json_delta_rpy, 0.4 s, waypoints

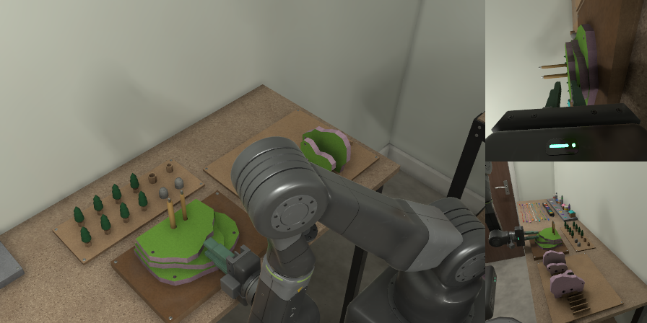R 417 257 67, 100 -1 -6, -6 0 -100, 20. Base. Camera -143 697 972, 53 -50 -68, -69 -72 -1

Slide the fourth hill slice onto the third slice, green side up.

{"arm": {"position": {"x": 3.8, "y": -9.8, "z": 118.2}, "rotation": {"roll": -1.5, "pitch": 2.2, "yaw": 1.9}, "grip": 0.25}}
